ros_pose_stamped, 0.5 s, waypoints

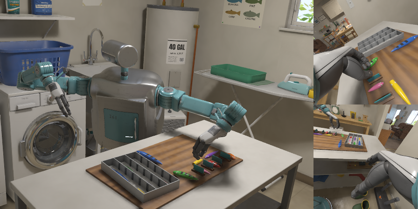R 439 -171 151, -24 41 -88, 87 50 0, 96, tips 15 -12 123, 21 106 124, 4 106 125. L 556 469 93, -7 -26 -96, -87 49 -7, 13, tips 15 -32 124, 24 -60 125, 6 -61 125. Base. Camera 1763 556 674, -93 -21 -31, -25 97 7
right_pose: {position: {x: 0.4386, y: -0.1712, z: 0.1511}, orientation: {x: -0.486, y: -0.840, z: -0.120, w: 0.211}}
right_gripper: {position: 0.0960}
right_thumb: {thumb_x: 0.0150, thumb_y: -0.0120, thumb_z: 0.1231}
right_index: {index_x: 0.0212, index_y: 0.1056, index_z: 0.1243}
right_middle: {middle_x: 0.0040, middle_y: 0.1063, middle_z: 0.1253}
left_pose: {position: {x: 0.5563, y: 0.4688, z: 0.0930}, orientation: {x: 0.496, y: -0.858, z: 0.094, w: 0.094}}
left_gripper: {position: 0.0134}
left_thumb: {thumb_x: 0.0150, thumb_y: -0.0324, thumb_z: 0.1245}
left_index: {index_x: 0.0239, index_y: -0.0604, index_z: 0.1252}
left_middle: {middle_x: 0.0063, middle_y: -0.0612, middle_z: 0.1252}
base: {forward: 0.0000, left: 0.0000, turn_left: 0.000}

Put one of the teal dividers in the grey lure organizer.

right_pose: {position: {x: 0.4386, y: -0.1712, z: 0.1512}, orientation: {x: -0.486, y: -0.840, z: -0.121, w: 0.211}}
left_pose: {position: {x: 0.5541, y: 0.4745, z: 0.0360}, orientation: {x: 0.500, y: -0.856, z: 0.095, w: 0.094}}
left_gripper: {position: 0.0135}
left_thumb: {thumb_x: 0.0152, thumb_y: -0.0323, thumb_z: 0.1244}
left_index: {index_x: 0.0239, index_y: -0.0604, index_z: 0.1251}
left_middle: {middle_x: 0.0062, middle_y: -0.0615, middle_z: 0.1251}
base: {forward: 0.0001, left: -0.0001, turn_left: 0.000}
